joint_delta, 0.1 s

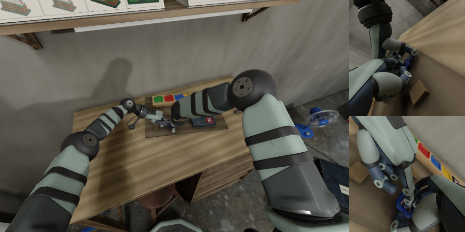R joints 116 2 36 91 37 10 10, 580 -66 6, -2 10 -100, 98 -18 -3, 21, tips 14 16 91, 14 64 91, 5 36 62, -8 34 56. L joints 84 4 37 30 -36 -59 -71, 595 -11 3, -2 -31 -95, 10 95 -31, 0, tips 27 -65 79, 25 -99 99, 5 -34 54, -8 -32 49. Torso joints 678. Base. Head -8 48. Camera 132 -10 589, 66 -9 -74, -14 -99 0

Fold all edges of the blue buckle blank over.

R497500499498498496497499t500501499i501496499m500500499r500500499 L498491488495510501498500t500500500i499514505m500500501r500500500 B500500500
